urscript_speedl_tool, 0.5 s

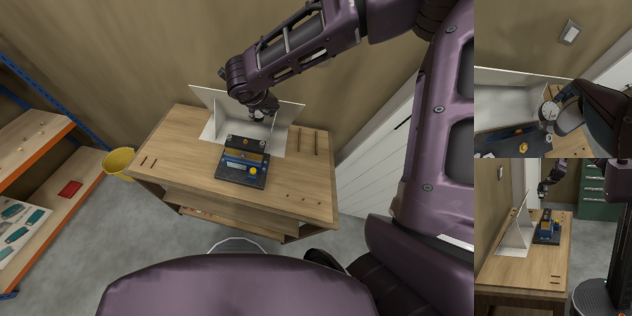R 66 341 380, -10 98 15, 82 0 57, 20, tips 11 17 104, 12 62 105, 5 38 53, -9 36 47, -18 35 43. Base. Head 0 57. Camera 623, 0 84 54, 100 0 0

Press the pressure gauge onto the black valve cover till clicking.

speedl(in_tool([-0.022, -0.077, 0.073, -0.06, -0.01, 0.31]), a=5)
rq_move(239)
set_thumb([0.002, 0.000, -0.002])
set_index([0.000, 0.000, 0.000])
set_middle([0.000, 0.000, 0.000])
set_ring([0.000, 0.000, 0.000])
set_little([0.000, 0.000, 0.000])
set_base([0.000, 0.000, 0.000])
set_head([0.00, 0.00])
